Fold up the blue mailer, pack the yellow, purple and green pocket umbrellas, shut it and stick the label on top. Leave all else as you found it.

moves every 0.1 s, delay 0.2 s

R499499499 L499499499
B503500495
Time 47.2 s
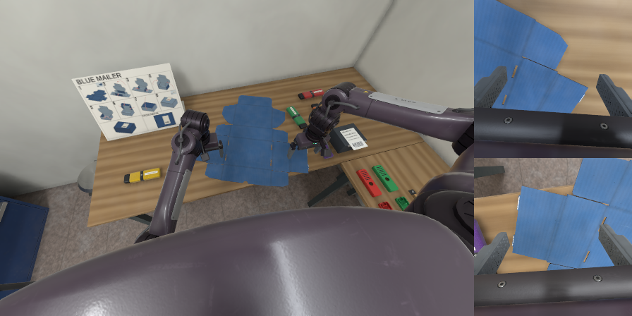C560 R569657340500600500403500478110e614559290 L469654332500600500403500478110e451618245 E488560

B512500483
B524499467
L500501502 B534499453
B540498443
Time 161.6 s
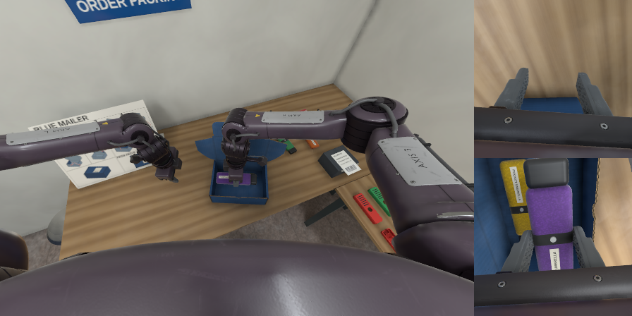C557 R500658322500600500497500400047e567564306 L440656326501599516503484599058e385556276 E500557

hold
R500508496
R501519494
R501528492
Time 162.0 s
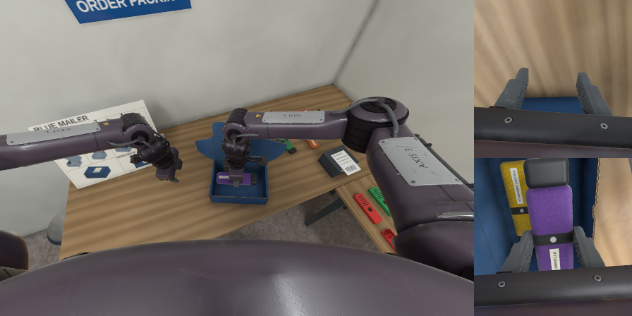C557 R500658322500600500497500400047e568564306 L441656326501599516503484599058e385556276 E500557

R501534491e492516497
R501535494e490516497
R501532497e490516496
R501526498
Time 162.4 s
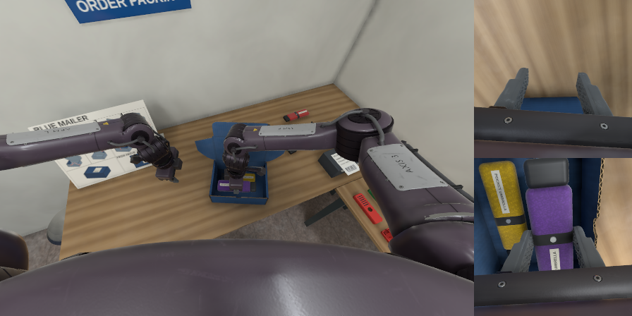C557 R500672319500600500497500400047e566569305 L441656326501599516503484599058e385555276 E500557

R501518499
R501514499
R501511499
R501505499
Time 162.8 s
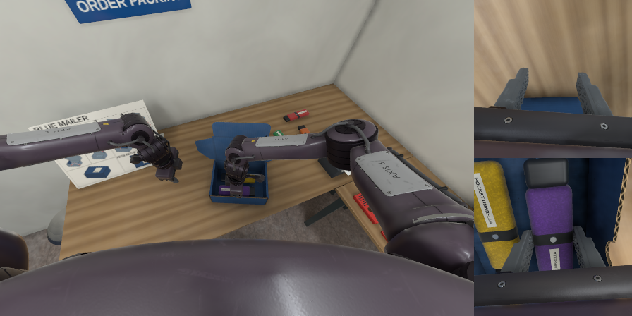C557 R500683319500600500497500400047e563575303 L441656326501599516503484599058e385556276 E500557

hold
hold
R501500499500500500510
R501500499500501500507
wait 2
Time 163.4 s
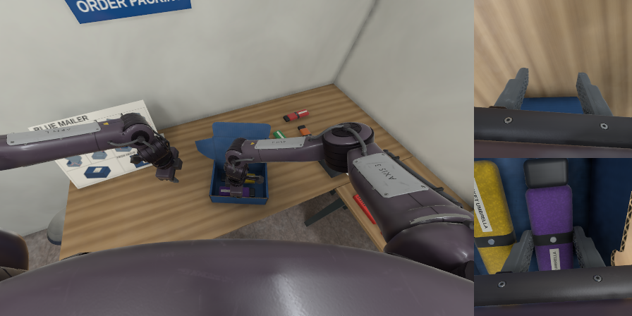C557 R500685319500600500497500400047e562577302 L441656326501599516503484599058e385556276 E500557

hold
hold
hold
hold
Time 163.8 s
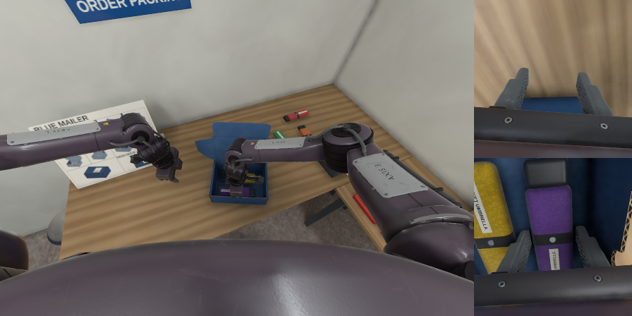C557 R500685319500600500496500400054e562577302 L441656326501599516503484599058e385556276 E500557

R501497499
R501488499
R500476500
R500465502
R501459504
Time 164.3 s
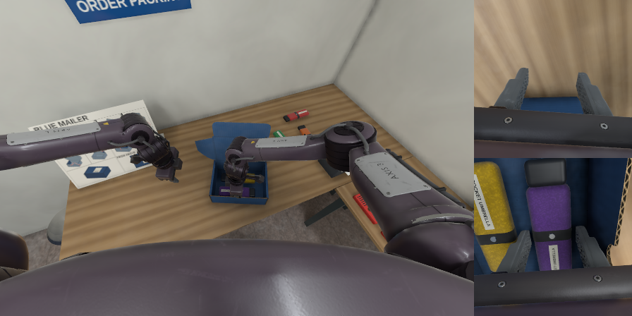C557 R500682319500600500496500400054e563576302 L441656326501599516503484599058e385556276 E500557

R502456511e504476507
R503457518e501474507
R504465514500501500500e504480504
R507474505500503500500e504483503
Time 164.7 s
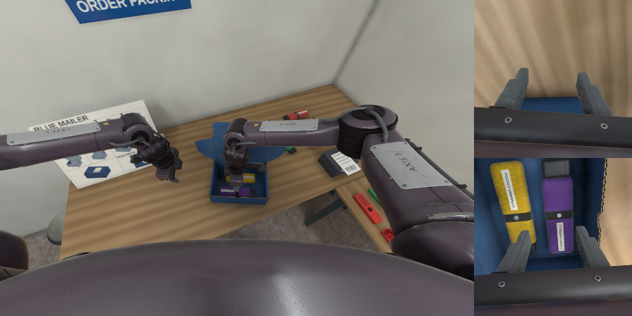C557 R501664323500600500496500400054e566568305 L441656326501599516503484599058e385556276 E500557

R511484496500505500500e507482502
R517489490500507500500 L501499499
R528491485500511500500
R540491484500515500500e537492491
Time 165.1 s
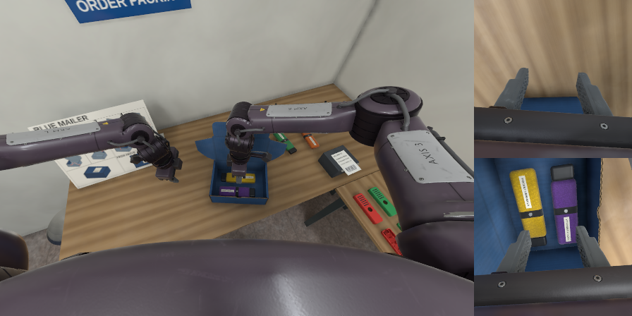C557 R504654324500600500491500400054e570558306 L441656326501599516503484599058e385556276 E500557

R549493488500517500500e543485487
R553494493500517500500e543488483
R553496500500517500500e542495479
R553498505499518500500e539497477
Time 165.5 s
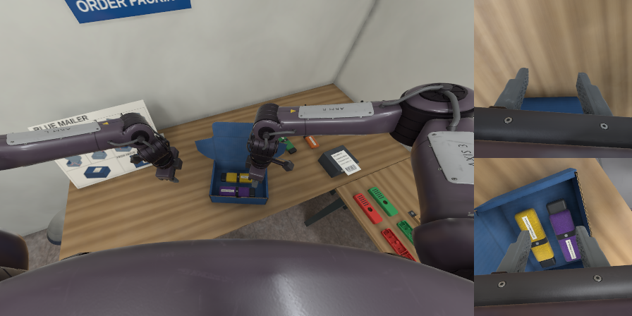C557 R522650319500600501468501405054e585554303 L441656326501599516503484599058e385556276 E500557

R553501510499518500500e534496477
R552503513500518500500
R551504516500518500500
R550505518500518500500
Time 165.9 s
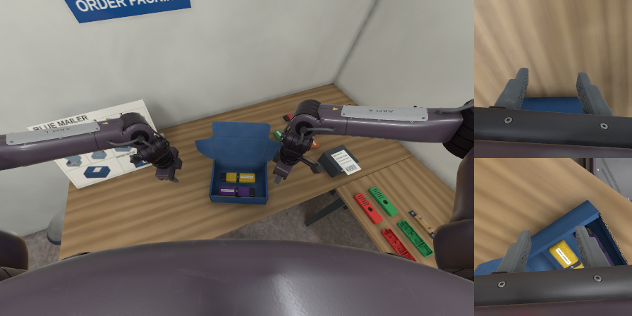C557 R545650323500600500444500417054e603551293 L441655326501599516503484599058e385555276 E500557

R548507520500518499500
R546509522500518499500
R544510524500518500500e503503496
R543510524501518500500e499502502
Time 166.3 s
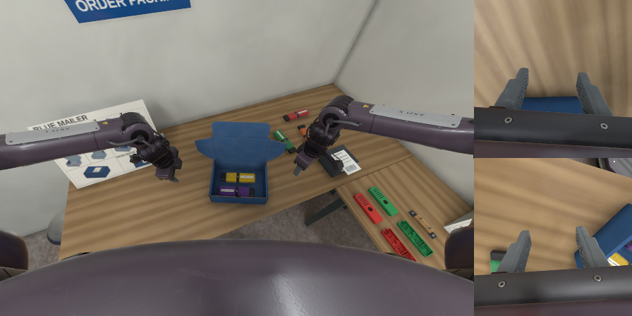C557 R566653332500600500423500436054e613552284 L440655326501599516503484599058e385555276 E500557

R541511524501518499500
R538511524501517499500
R530509519500514500500
R521506513500510500500
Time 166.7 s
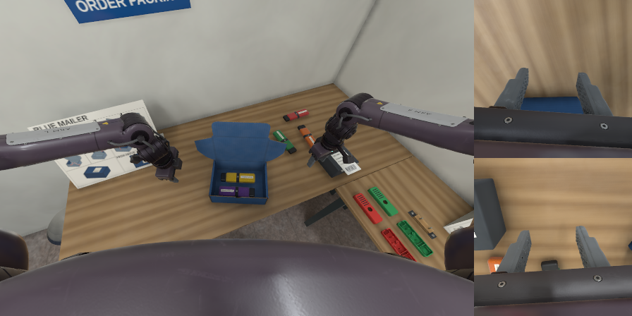C557 R585658343500600500408500460054e613554283 L440656326501599516503484599058e385556276 E500557

R511503506501505500500
hold
R500498499
hold
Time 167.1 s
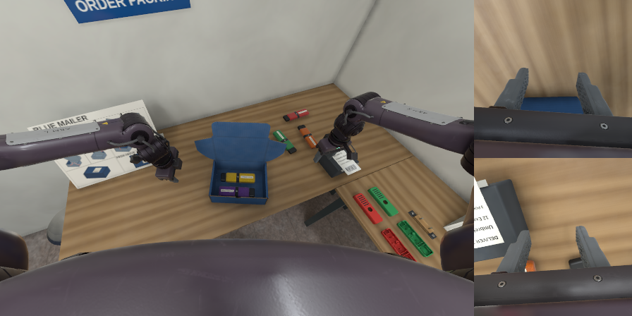C557 R593661348499600500404500472054e611556284 L440656326501599516503484599058e385555276 E500557

hold
hold
R499500499
hold
R499499499
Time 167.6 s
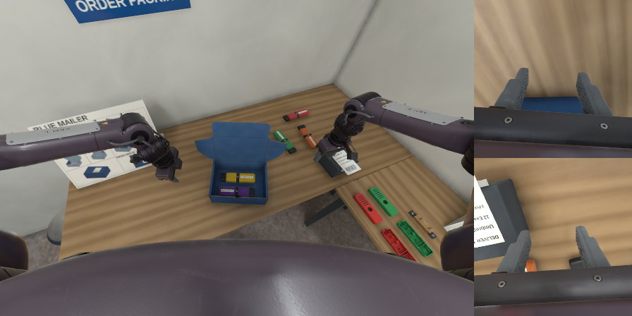C557 R593660348500600500404500471054e612556284 L440656326501599516503484599058e385555276 E500557

hold
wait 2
B503499503
B511498513
B522496527
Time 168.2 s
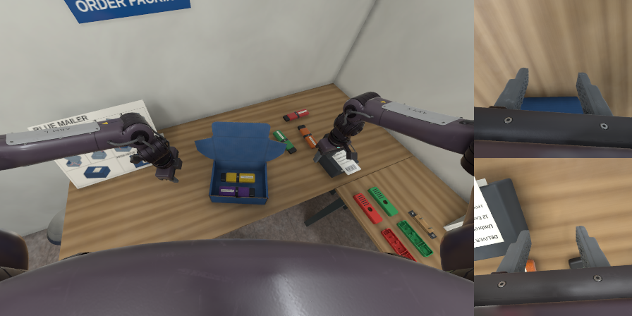C557 R593661348500600500404500471054e611556284 L440656326501599516503484599058e385555276 E500557

B532494538
B538492544
B540492546
B537493543
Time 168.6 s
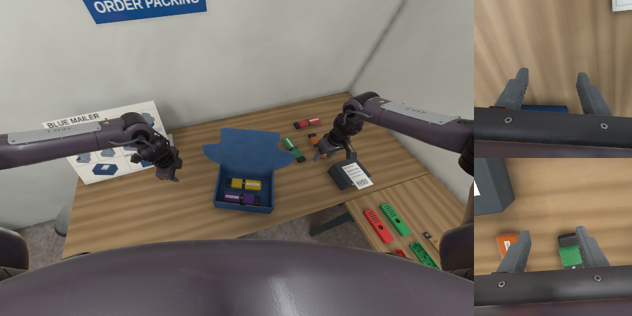C557 R593661349500600501404500471054e612557282 L440656327501599516503484599058e386556277 E500557

B530495536
B520497524
B508499511
hold
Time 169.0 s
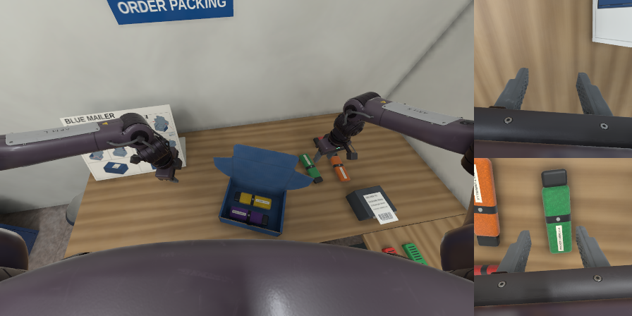C557 R593661347500600500404500471054e612556281 L440656325501599515503485599058e385555274 E500557

R500498497500500500500
hold
hold
hold
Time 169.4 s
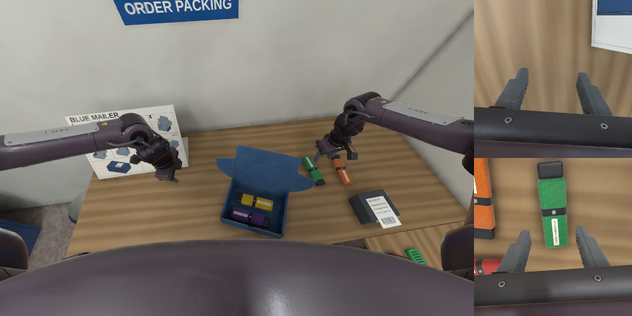C557 R593660348500600500404500472054e612556285 L440655326501599516503484599058e384555276 E500557

hold
hold
hold
R499509498500500500518
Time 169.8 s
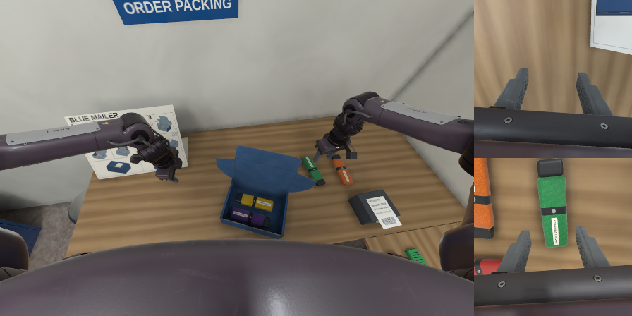C557 R593661348500600500404500471054e611556285 L440656326501599516503484599058e385555276 E500557

R499521498
R499532498
R499537498
R499535497
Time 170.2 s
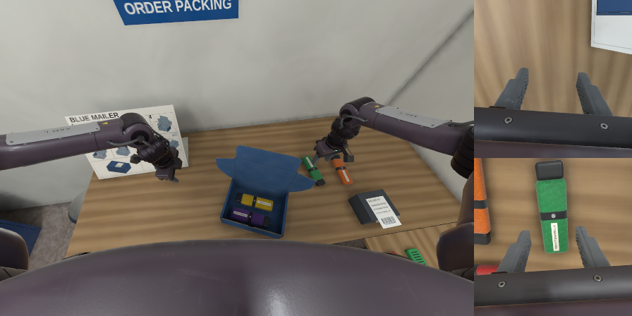C557 R593667348500600500404500471060e610559286 L440656326501599516503484599058e385555276 E500557

R499528498501500500500
R499522499
R500518499
R500510499
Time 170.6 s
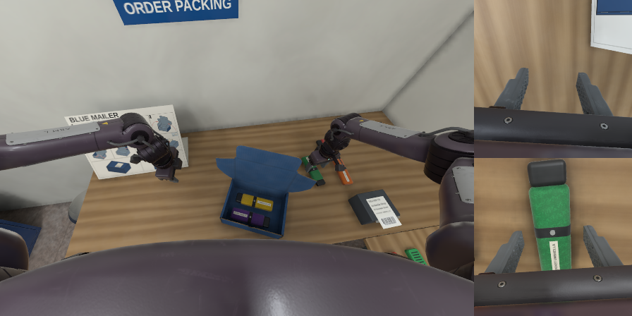C557 R592682347500600500404500471072e605567288 L440656326501599516503484599058e385555276 E500557

R499503499
hold
hold
hold
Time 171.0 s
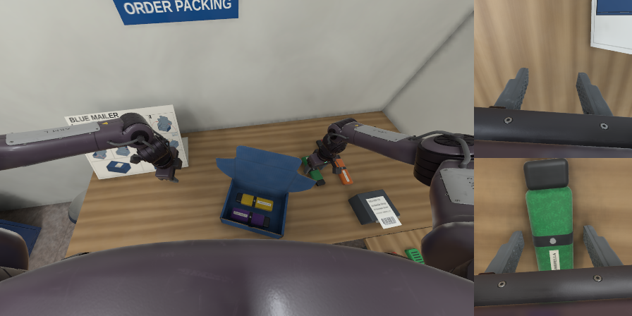C557 R592686348500600500404500471072e603570289 L440656326501599516503484599058e385555276 E500557

hold
R501498499
hold
hold
hold
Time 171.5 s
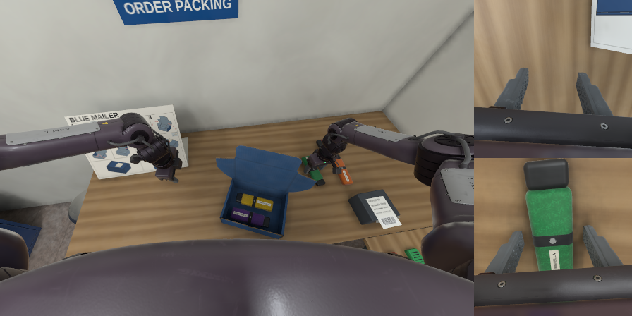C557 R592686348500600500404500471072e603570289 L440656326501599516503484599058e385555276 E500557

R500499498500500500468
hold
hold
hold
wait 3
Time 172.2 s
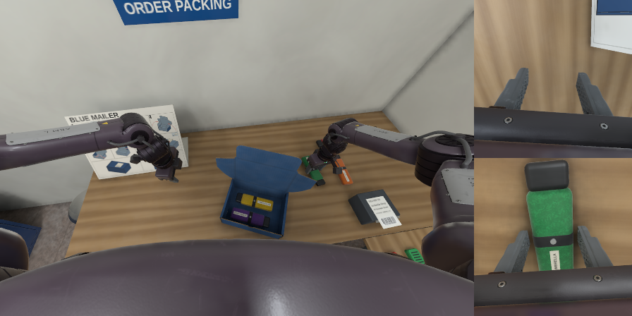C557 R592686347500600500404500471051e603570289 L440656326501599516503484599058e385555276 E500557

hold
hold
R499499499500500500490
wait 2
R500499499
hold
R500493499
R500482499e504488501
R497471500
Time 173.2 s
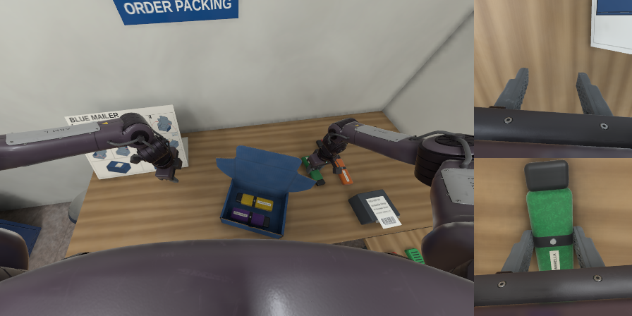C557 R592685347500600500404500471047e603570289 L440656326501599516503484599058e385555276 E500557

R493465499
R482470498
R468482498
R463492499
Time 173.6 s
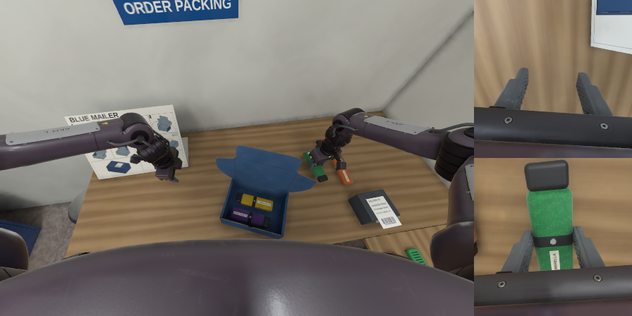C557 R590673347500600500404500472047e607563287 L440655326501599516503484599058e385555276 E500557

R468497499
R478499499
hold
hold
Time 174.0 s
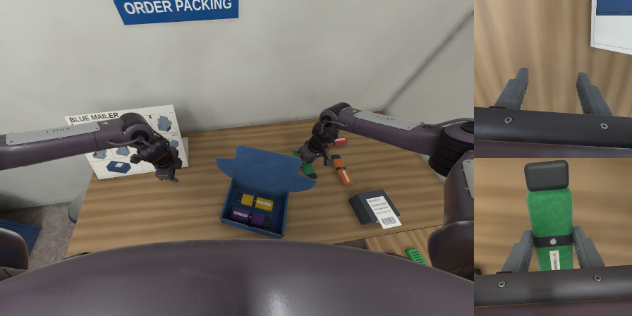C557 R576670347500600500404500471047e605562289 L440656326501599516503484599058e385555276 E500557

R501499499
hold
B496498496
B485494484
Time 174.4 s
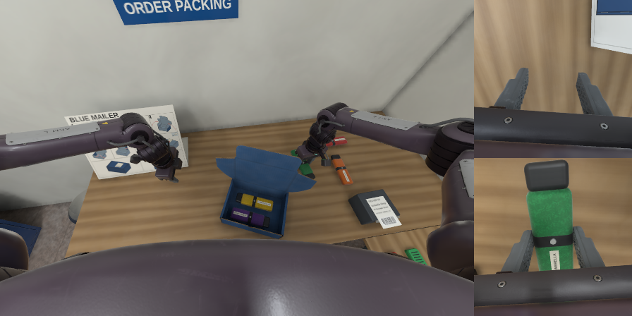C557 R575670347500600500404500471047e604563290 L440655326501599516503484599058e385555276 E500557

B470489469
B458484456
B453481451
B454482452
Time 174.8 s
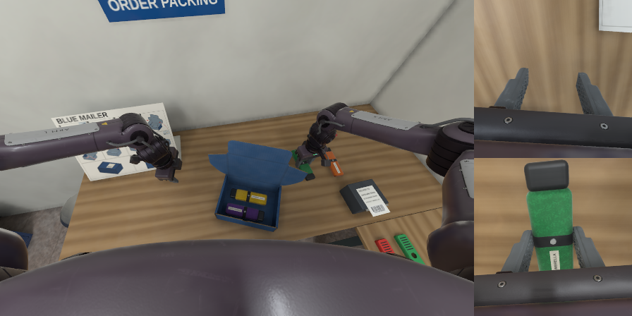C558 R576671345500600499404500471047e604562291 L441656324502599515503485599058e384555273 E500557

B462486461
B476491474
B491497490
hold
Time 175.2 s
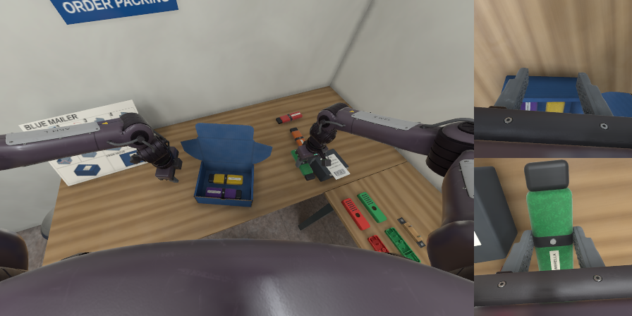C557 R574670348499600501404499471047e601563294 L439655327500599516503484599058e381556278 E500557

hold
hold
hold
hold
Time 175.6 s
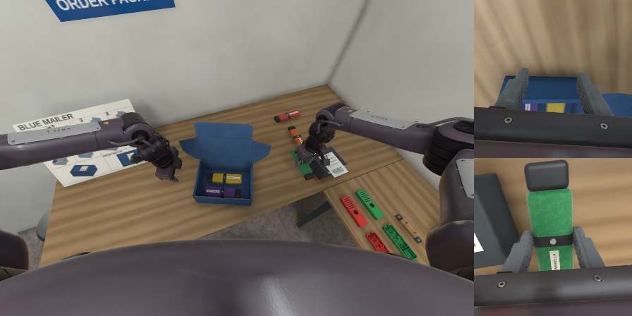C557 R575671347500600499404500471047e604563289 L441656326501599515503485599058e386555275 E500557

hold
hold
hold
hold
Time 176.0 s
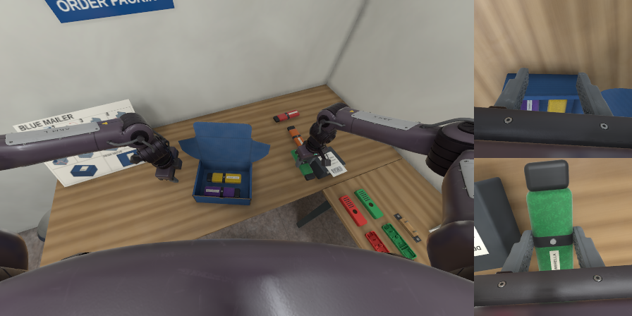C557 R575670347500600500404500471047e604563290 L440655326501599516503484599058e384555276 E500557

R495493491500496500500
R488486482500492500500
R481480474501487500500
R475476469500484500500
